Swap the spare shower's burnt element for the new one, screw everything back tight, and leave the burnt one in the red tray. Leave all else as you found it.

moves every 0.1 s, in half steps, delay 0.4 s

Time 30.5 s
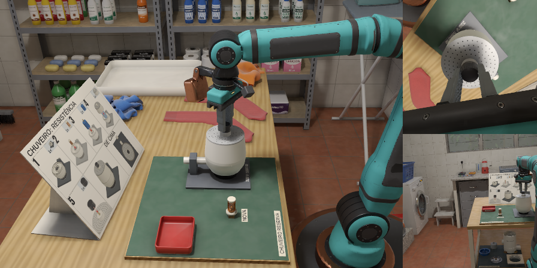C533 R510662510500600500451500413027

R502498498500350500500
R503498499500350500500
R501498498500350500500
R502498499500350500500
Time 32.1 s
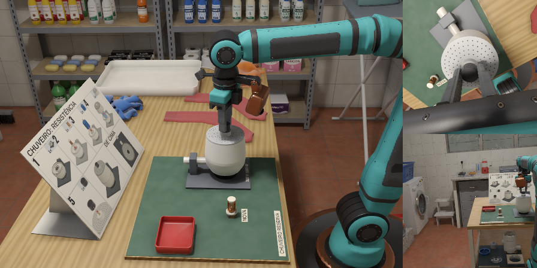C533 R510662510500600500537500593027

R502498499500500500500
hold
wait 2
R502498499500500500510
hold
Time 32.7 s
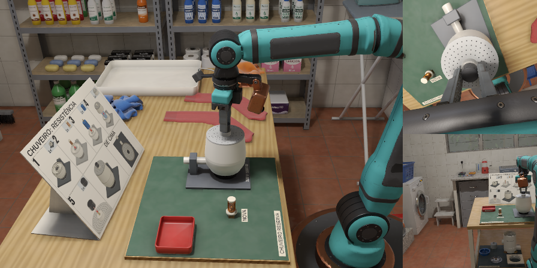C533 R510662510500600500529500596027

hold
hold
R502498499500504500500
R502498499500518500500
R504498499500538500500
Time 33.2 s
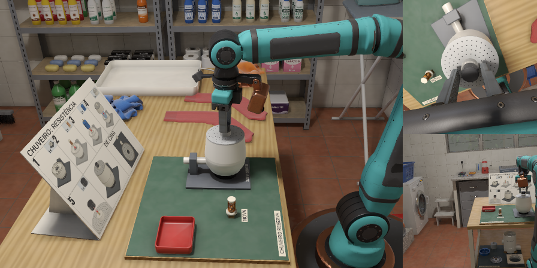C533 R510662510500600500529500596037

R504498499500576500500
R502498499498610501500
R502498499498636501500
R501498502498646501500
R503498500500648500500
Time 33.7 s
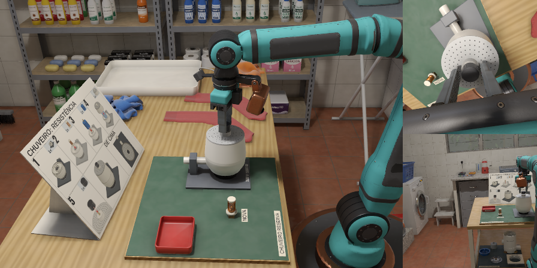C533 R510662510500600500540500592037

R502498501500650500500
R502498501500650500500
R502498500500650500500
R502498500500650500500
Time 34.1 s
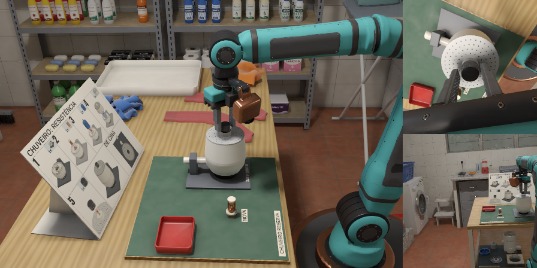C533 R510662510500600500591500542037

R502498499501650502500
R502498499501650502500
R503498500501650502500
R503496500500650500500
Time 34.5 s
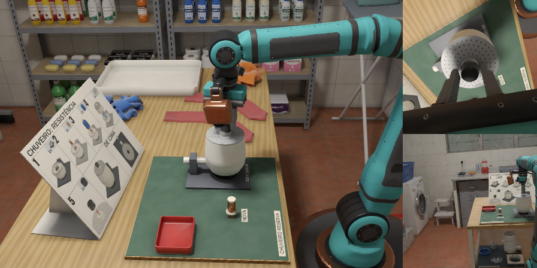C533 R510662510500600500592500461037

R503498499500650500500
R502498500500650500500
R502498500500650502500
R502498500500650502500
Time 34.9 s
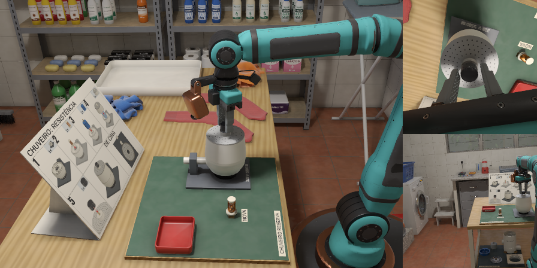C533 R510662510500600500532500405037

R502498499500650500500
R503498500500650500500
R503498500500650500500
R503498499500650500500
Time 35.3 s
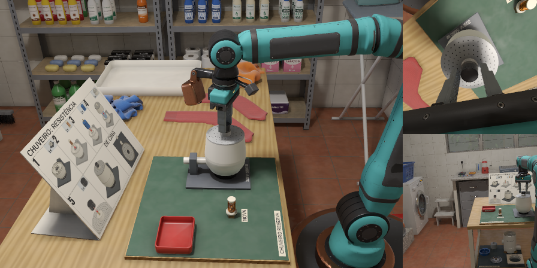C533 R510662510500600500451500413037

R503498499500650500500
R502498500500650500500
R502498500500642500500
R502498499500604500500
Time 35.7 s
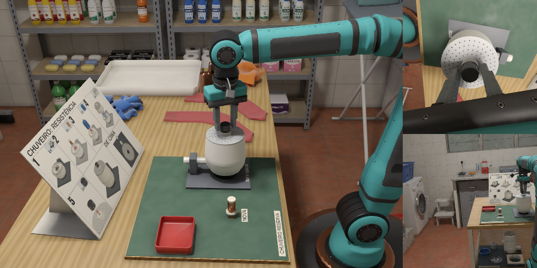C533 R510662510500600500403500478037

hold
hold
R501498501499506499463
hold
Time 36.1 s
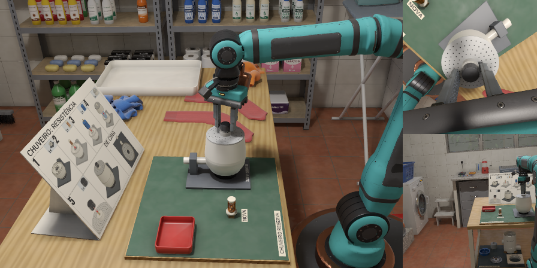C533 R510661510499600500417499556037

hold
hold
R503498500500496500500
R503496500500482500500
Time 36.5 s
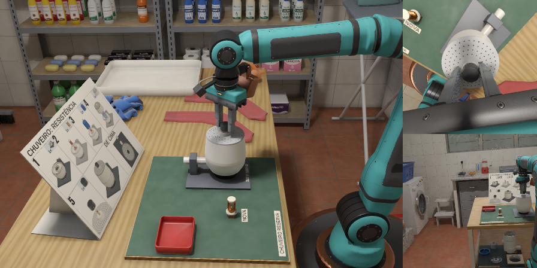C533 R510662510500600500427500569027

R503496500500462500500
R503496500500426500500
R503496500500390500500
R502496499500366500500
R502496499500354500500
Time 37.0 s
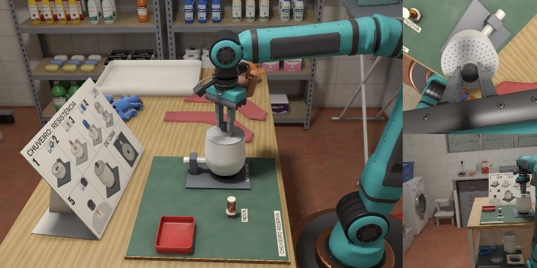C533 R510662510500600500424500565027

R502496500500352500500
R502496500500350500500
R502496498500350500500
R503496499500350500500
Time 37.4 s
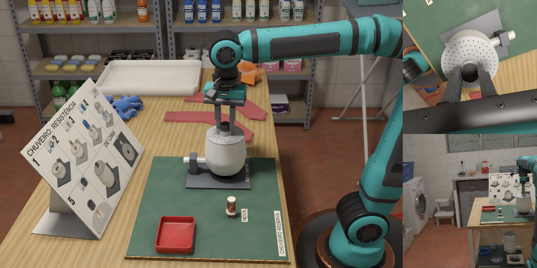C533 R510661510500600500401500512027

R503496499500350500500
R501496499500350500500
R502496499500350500500
R502496499500350500500
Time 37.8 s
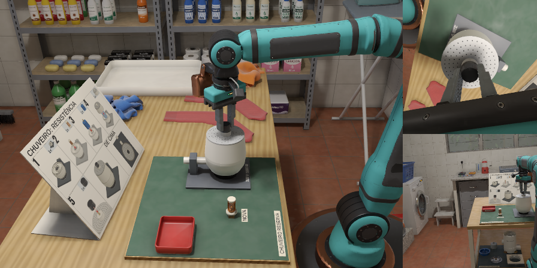C533 R510661510500600500424500435027

R502496500500350500500
R502496498500350500500
R501496498500350500500
R501496498500350500500
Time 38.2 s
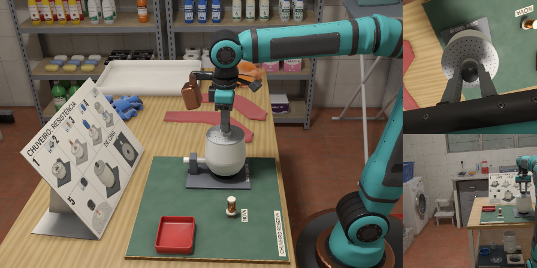C533 R510661510500600500497500400027

R501496498500350500500
R502496499500350500500
R501496497500350500500
R501496498500350500500
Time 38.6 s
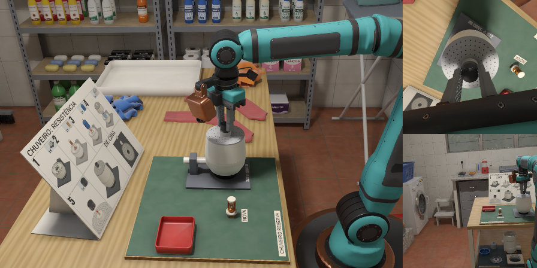C533 R510661511500600500572500431027

R502496498500350500500
R502496498500356500500
R503494497500380500500
R504492498500412500500
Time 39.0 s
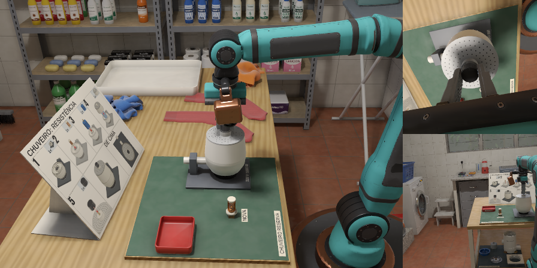C533 R510661511500600500600500507027

R501494499500450500500
R503496497499476498500
hold
hold
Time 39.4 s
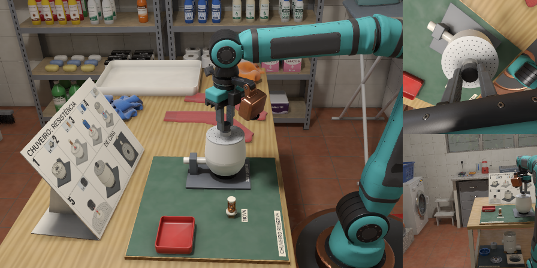C533 R510661510500600500567500574027

R502498499
hold
R502492499
R502480499
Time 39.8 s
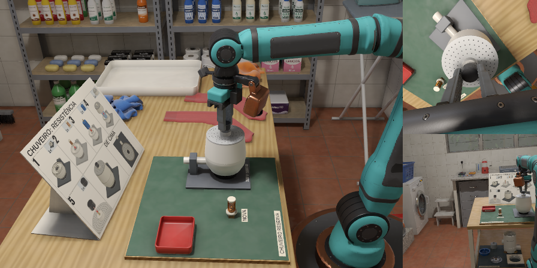C533 R510661510500600500555500584027

R506470491500522500500
R512462475500560500500
R523468448501592502500
R534480421500610500500
R541494399499612501500
R545508388497612501500
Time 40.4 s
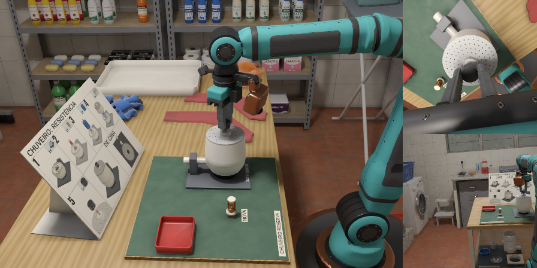C533 R510659510500600500556500583027

R546518385497612501500
R546530386498612501500
R545542387498614502500
R546560392498616500500
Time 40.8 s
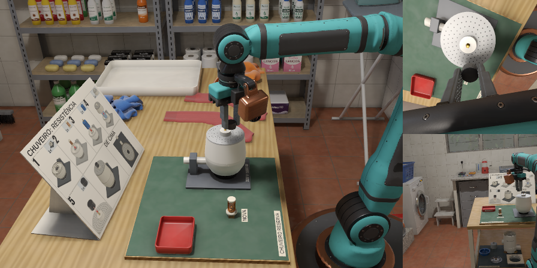C533 R515655500500600501591500542027

R543574398498620500500
R537594411498622501500
R532610424498624501500
R525624440497626500500
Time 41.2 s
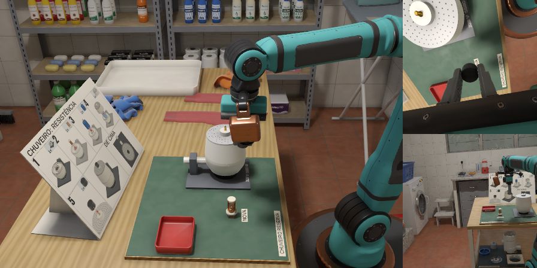C533 R521659481500600501598500480027

R519634456497628500500
R513628473497612501500
R507614486499586502500
R505588495500554502500
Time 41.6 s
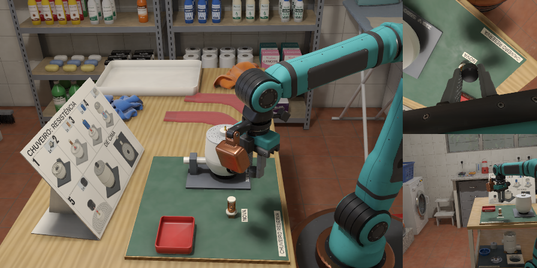C533 R527673466500600501564501424027

R502562498
R502536500500510500500
hold
hold
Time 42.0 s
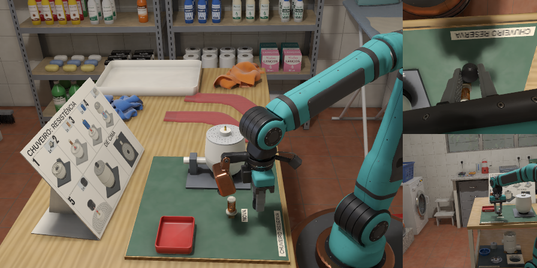C533 R530693460500600500506500400027

R502500502
hold
hold
R502498500
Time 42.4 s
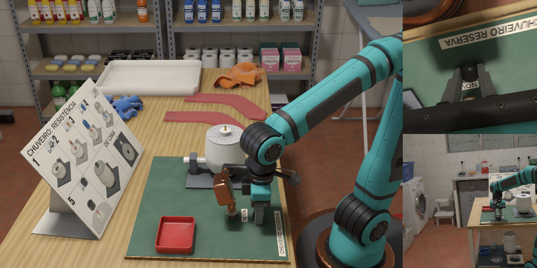C533 R530702460500600500494500400027

R502498500500500500517
hold
hold
hold
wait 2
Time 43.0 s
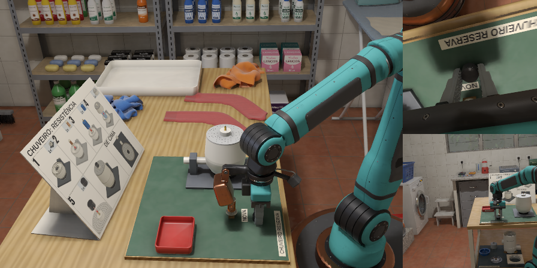C533 R530702460500600500494500400039

R502466500
R500430502
R498392506
R497374514500500500504
R491368527
R486368541
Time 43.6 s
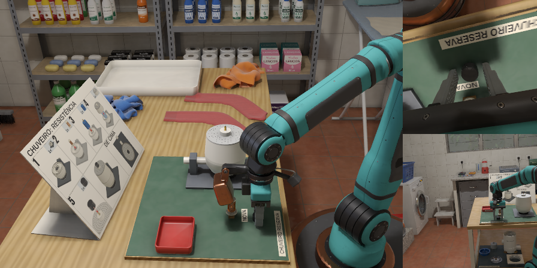C533 R530700460500600500494500400044

R479376561
R472388578
R465406596
R460422608
